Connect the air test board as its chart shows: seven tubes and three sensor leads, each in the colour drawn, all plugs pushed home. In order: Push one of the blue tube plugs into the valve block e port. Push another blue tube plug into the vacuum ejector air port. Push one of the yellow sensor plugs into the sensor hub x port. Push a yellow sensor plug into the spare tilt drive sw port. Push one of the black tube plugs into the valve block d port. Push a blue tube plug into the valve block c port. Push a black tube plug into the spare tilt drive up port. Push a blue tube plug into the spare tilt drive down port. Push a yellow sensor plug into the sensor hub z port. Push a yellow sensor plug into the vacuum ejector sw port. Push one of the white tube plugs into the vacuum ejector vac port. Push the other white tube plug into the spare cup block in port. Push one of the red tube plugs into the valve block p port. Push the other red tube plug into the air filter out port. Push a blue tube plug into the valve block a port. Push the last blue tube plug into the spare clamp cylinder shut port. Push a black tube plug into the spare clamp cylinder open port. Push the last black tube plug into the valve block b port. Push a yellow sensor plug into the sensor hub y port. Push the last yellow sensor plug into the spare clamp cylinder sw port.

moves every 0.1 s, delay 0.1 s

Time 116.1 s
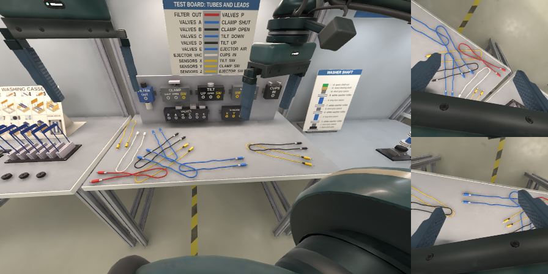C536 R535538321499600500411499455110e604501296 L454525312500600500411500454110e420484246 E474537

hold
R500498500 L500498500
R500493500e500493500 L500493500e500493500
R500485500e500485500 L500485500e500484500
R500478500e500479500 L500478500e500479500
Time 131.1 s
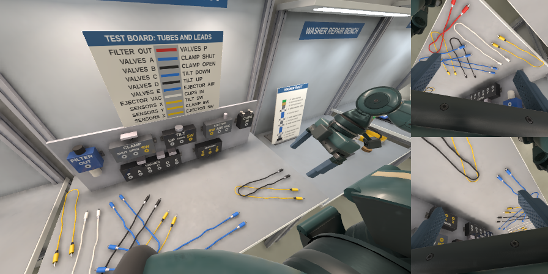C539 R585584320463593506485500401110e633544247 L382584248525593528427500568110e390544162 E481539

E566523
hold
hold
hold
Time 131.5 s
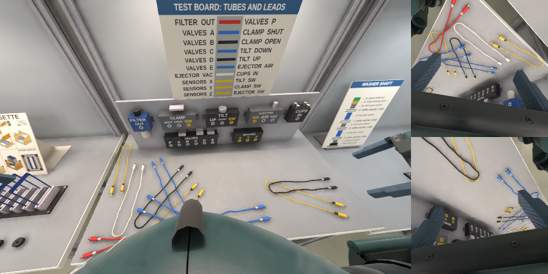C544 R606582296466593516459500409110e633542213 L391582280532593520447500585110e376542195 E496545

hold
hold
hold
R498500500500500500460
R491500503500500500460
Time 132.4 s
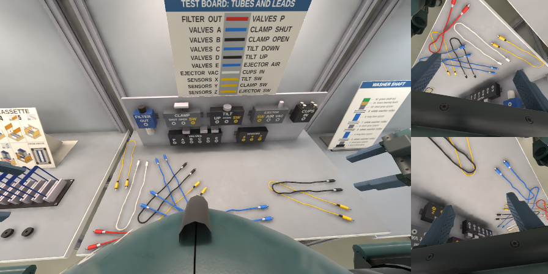C545 R592583299465592516458500409069e635540219 L392582281532593520448500586110e376542197 E497545

R432505518499499503460
R431506518499499503467
R431506517498498502500
R431507516
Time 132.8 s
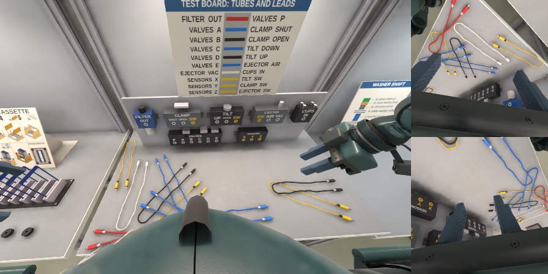C545 R563585306462592513460497408033e637540245 L392582281532593520448500586110e376542197 E497545

R432509516500499502500e484503577
R431510515502500502500e475501576
R432511515503501501500e465502574
R432513514503501501500e458505570
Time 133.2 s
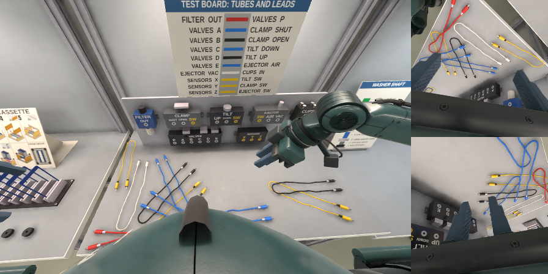C545 R538589311461591514461497408027e631541270 L392582281532593520448500586110e376541197 E497545

R432514513504501502500
R432516512504501503500
R432518511503500503500
R433521509502500503500
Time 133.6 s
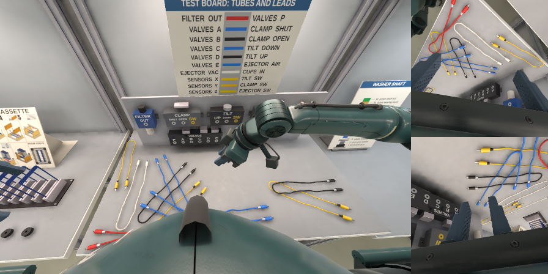C545 R505596316457589518460500408027e604546302 L392582281532593520448500586110e376542197 E497545

R434523508502500503500e439515532
R435526506502500503500
R436528504502500503500
R438533501502500503500
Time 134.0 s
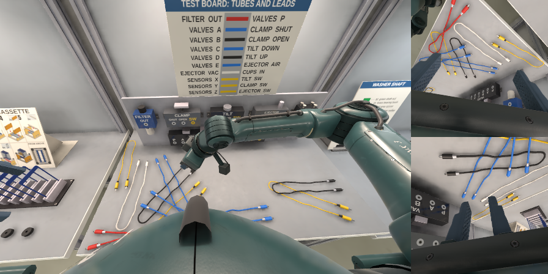C545 R481605317454587519460499408027e584551311 L392582281532593520448500586110e376542197 E497545

R442538498503500503500
R448544493503499503500
R455549489503499503500e457531491
R467550487502500503500
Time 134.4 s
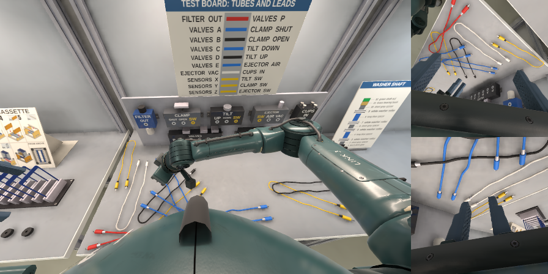C545 R454624313449583521461500408027e557567311 L392582281532593520448500586110e376542196 E497545

R480547486502500502500
R492537490
R499524495
R501511499
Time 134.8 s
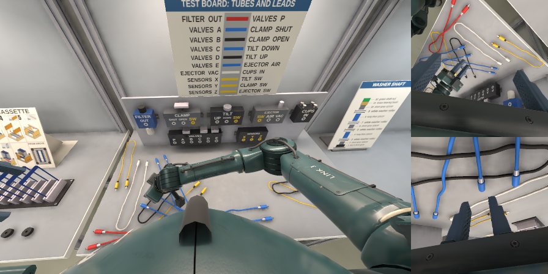C545 R448638309447582523460500408027e551577306 L392582281532593520448500586110e376542197 E497545

R501505500
hold
hold
R497503502498504496490
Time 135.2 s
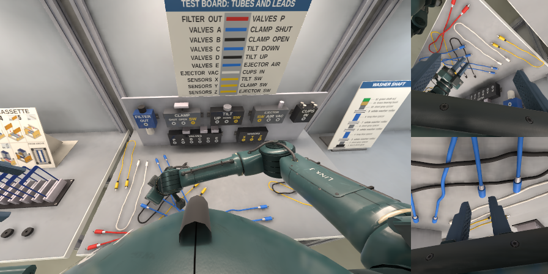C545 R449640308448582523460500408027e551578306 L392582281532593520448500586110e376542196 E497545

R493507502496507493500
R490510502496507493500
R491513502497506495500
R493513501499503497500
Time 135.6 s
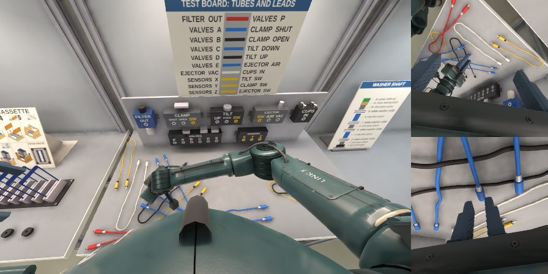C545 R445644309458588523452500412017e542578304 L392582281532593520448500586110e376542197 E497545

R495512500
R498509500
R500506500
R501503500
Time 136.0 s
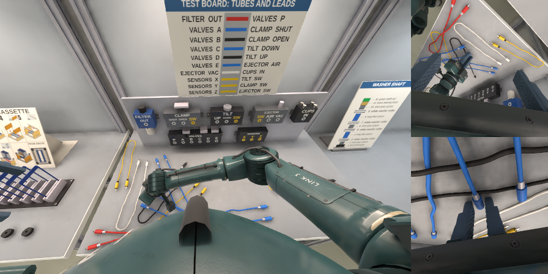C545 R444648309459588523451500413017e540580302 L392582281532593520448500586110e376542196 E497545

R502501499
R504501498
R504501498
R503501499
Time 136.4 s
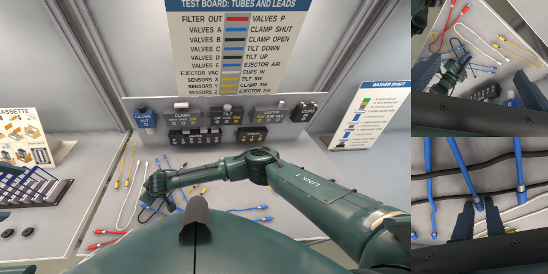C545 R445648309458588523452500413017e540580302 L392582281532593520448500586110e376542196 E497545

hold
hold
R501502499500500500500
R502502499500500501482e502498502
hold
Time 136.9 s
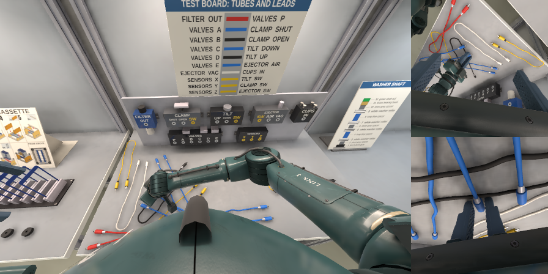C545 R445648309458587523451500413017e541581302 L392582281532593520448500586110e376542197 E497545

R502502501
hold
R501500501
R501492501
R502480502
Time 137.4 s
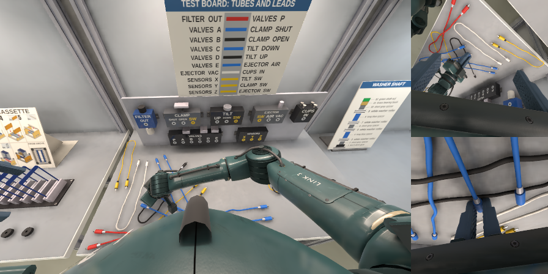C545 R445648308457587523452499413011e541580303 L392582281532593520448500586110e376542197 E497545

R509462503500505500500
R521450506500512500500
R538452511499519499500e528481514
R552463517498523498500e536483512
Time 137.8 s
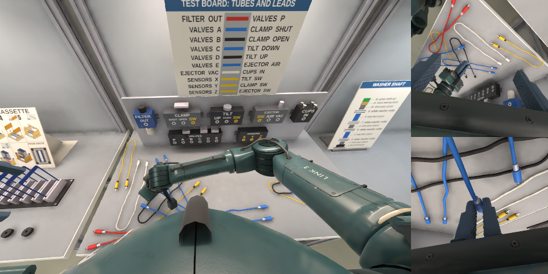C545 R452631310460587528442500419011e549573308 L392582281532593520448500586110e376542197 E497545

R562476522499525499500e544489507
R566486526500525499500
R567495529501524500500
R566501532502523501500
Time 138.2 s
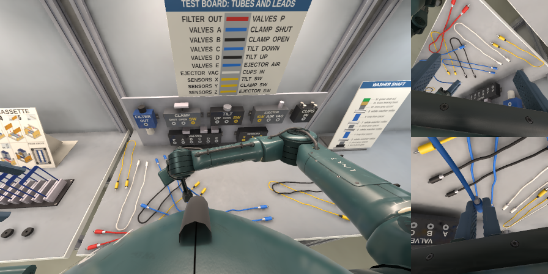C545 R477622321474588539417500444011e569570309 L392582281532593520448500586110e376542196 E497545

R563508536504523502500e547500489
R558513541505523502500e539501488
R551519546506522502500e528504488
R544522551506520501500e516507490
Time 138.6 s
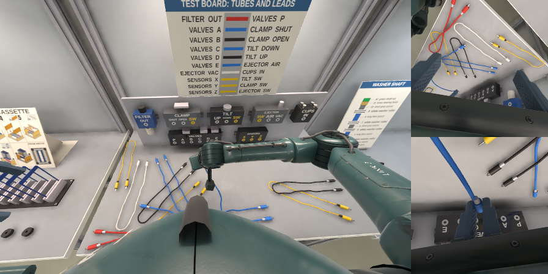C545 R503626337486585550403500474011e586571305 L392582281532593520448500586110e376542196 E497545

R530522551505515500500e502506496
R517519547503510500500e492505501
R506512535e490502503
R500506522501501500500e492501503
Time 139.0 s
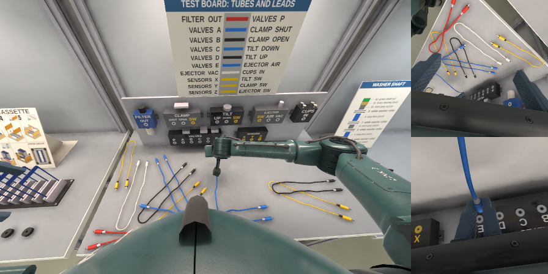C545 R513634356496582557400500493011e586573304 L392582281532593520448500586110e376542196 E497545

R498502510e495500502
hold
hold
R499500500
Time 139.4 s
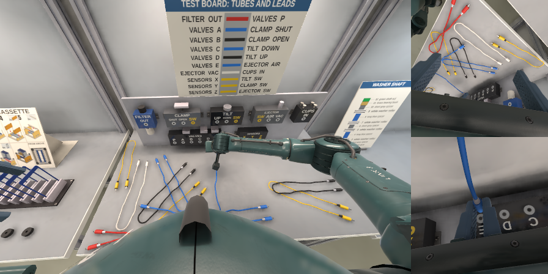C545 R513636362497582557400500494011e584573304 L392582281532593520448500586110e376542196 E497545

R500500501
R502499506
R504499512501500500500
R504499516
R503499516501500500500
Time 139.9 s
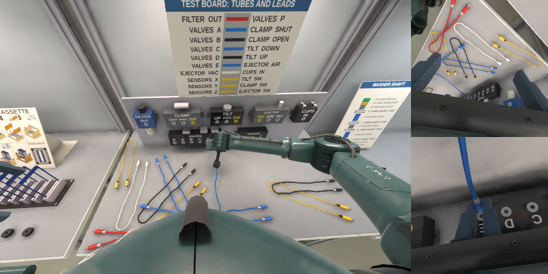C545 R515636365497582558400500494011e584573305 L392582281532593520448500586110e376542196 E497545

R502499514
R501499511
R501499510501500500500
R503499511502501500500
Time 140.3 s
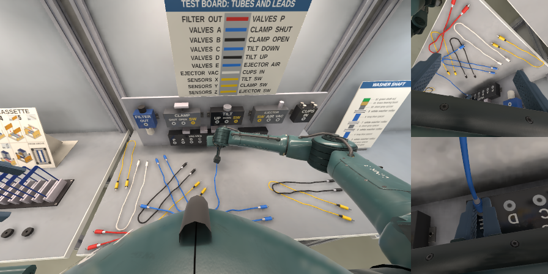C545 R515636370497581558400500494011e582572306 L392582281532593520448500586110e376542197 E497545

R504499513
R506499516503501500500
R507499518
R507499519503502499500
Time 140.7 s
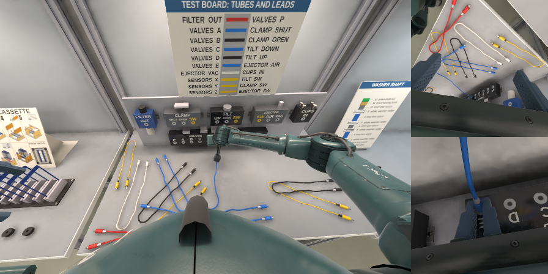C544 R515636372496581558400499494011e582572306 L392582282532593520448500586110e376542197 E497545

R508499518
hold
R508499519504502499500
hold
hold
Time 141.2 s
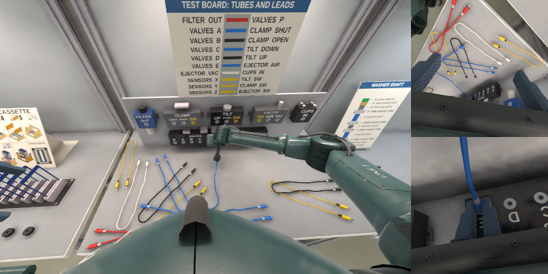C544 R515636373496582558400499494011e581572307 L392582282532593520448499586110e376542198 E497545

R504499510503501499500e499497502
R501500502501501499517e501497501
R500500500
hold
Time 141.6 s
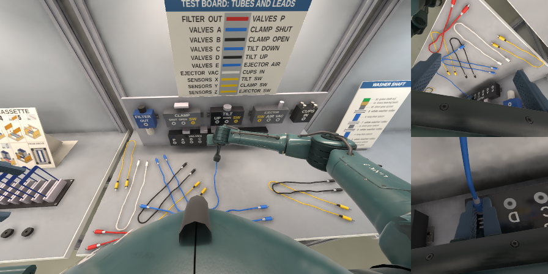C545 R515636371497582558400500495020e582571306 L392582281532593520448500586110e376542196 E497545

hold
R497500500
R498495493
R499488483500499501500
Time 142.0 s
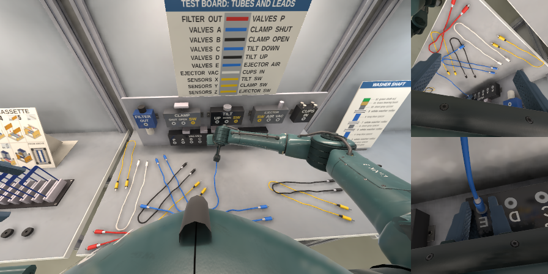C545 R515635371497581558400500495028e582571306 L392582281532593520448500586110e376542196 E497545

R500479466500496500500
R498472451499491500500e526488494
R491471441497483499500e527485494
R483474438494477499500e520485496
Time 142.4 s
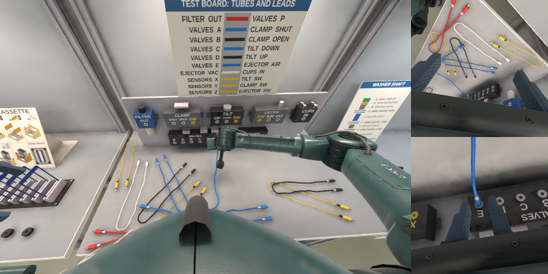C545 R513624352489582556402500481028e592567304 L392582281532593520448500586110e376542197 E497545

R472481438493473498500e506489501
R460487440494470497500e491493507
R450494445496470497500e476499512
R444498451497471498500e465501515
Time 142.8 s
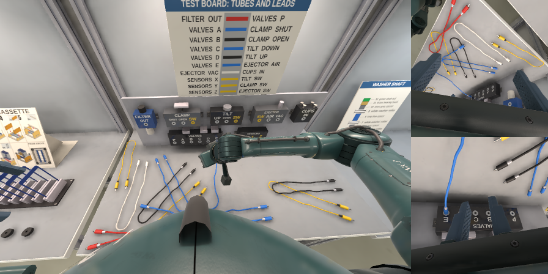C545 R501618330473586544415500447028e593564304 L392582281532593520448500586110e376542197 E497545

R440503456499472499500e457505514
R438507460500474501500e453507511
R437511464501475502500e451509507
R436514468502475503500e451511503
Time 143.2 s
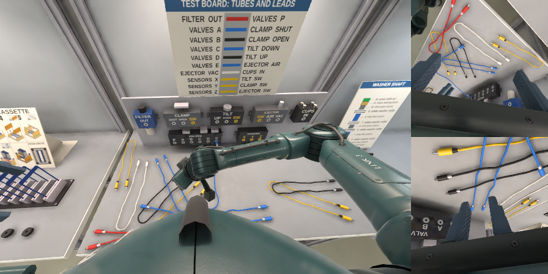C545 R473620309457586528446500416028e570567310 L392582281532593520448500586110e376542197 E497545

R436520471502475504500e452512499
R439525474502475505500e455512495
R451532480501478504500e463513492
R465536487500483503500e472514491
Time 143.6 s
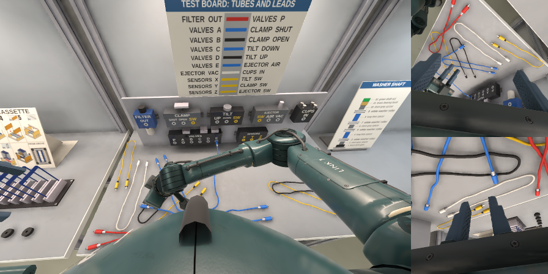C545 R448630298445583512478500402028e551572309 L392582281532593520448500586110e376542197 E497545

R481531494500491502500
R493521498
R500511500
R501504501
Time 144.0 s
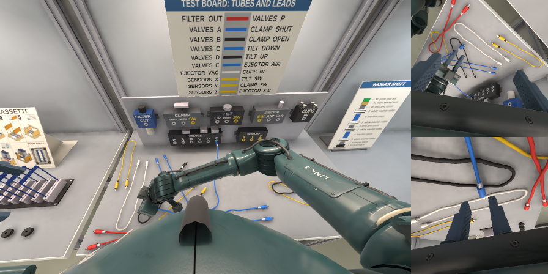C545 R443639295443582508486500401028e546576306 L392582281532593520448500586110e376542197 E497545

hold
hold
R496503500500501498490
R492506500500502497500
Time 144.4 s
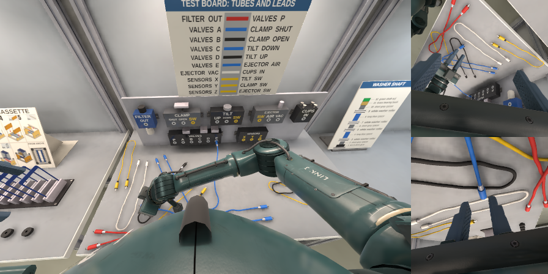C545 R442640296444582508486500401023e545576305 L392582281532593520448500586110e376542196 E497545

R489509499
R489511499499501499500
R491511500500501499500
R494510500
